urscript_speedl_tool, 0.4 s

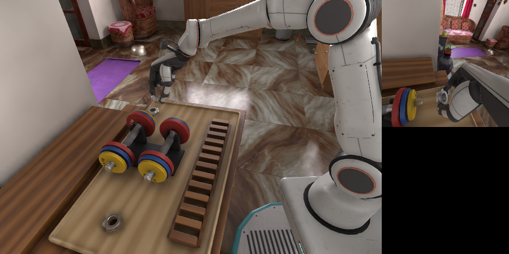R -154 470 749, -25 91 -32, -64 9 76, 22, tips 19 36 176, 22 94 177, 9 64 89, -14 61 79, -31 60 72. Base. Camera 596, -3 65 76, 100 4 0

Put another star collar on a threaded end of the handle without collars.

speedl(in_tool([0.045, -0.005, -0.010, 0.11, 0.52, -0.46]), a=5)
rq_move(242)
set_thumb([0.000, 0.000, 0.000])
set_index([0.000, 0.000, 0.000])
set_middle([0.000, 0.000, 0.000])
set_ring([0.000, 0.000, 0.000])
set_little([0.000, 0.000, 0.000])
set_base([0.000, 0.000, 0.000])
